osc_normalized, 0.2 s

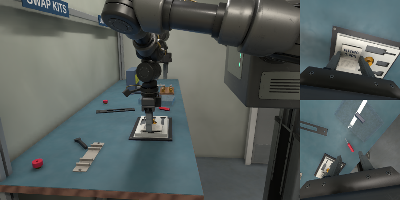R 420 -300 172, 0 0 -100, -64 -77 0, 51. L 426 8 35, 0 0 -100, 8 -100 0, 55. Base. Camera 291 741 344, 17 -95 -27, -98 -17 -2

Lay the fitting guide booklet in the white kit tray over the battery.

[0.000, 0.000, 0.000, 0.000, 0.000, 0.000, 0.06, 0.002, 0.002, -0.012, 0.000, 0.000, 0.000, 0.04, 0.000, 0.000, 0.000]
